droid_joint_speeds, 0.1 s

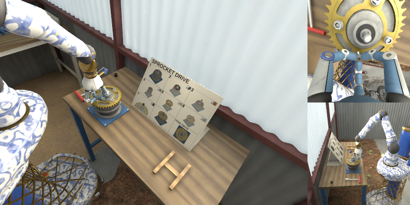R joints -76 -33 -124 128 -43 41 122, 261 -290 129, 1 0 -100, -75 -66 -1, 12, tips 0 -14 132, 12 7 132, -12 7 132. Torso joints 576. Base. Camera -305 -621 756, 69 6 -72, 15 -99 7

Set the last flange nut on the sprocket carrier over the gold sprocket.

[-0.10, -0.05, -0.09, 0.02, -0.08, -0.06, 0.10, 1.00, 0.000, 0.000, 0.000, 0.000, 0.000, 0.000, 0.000, 0.000, 0.000, 0.000, 0.000, 0.000, 0.00]
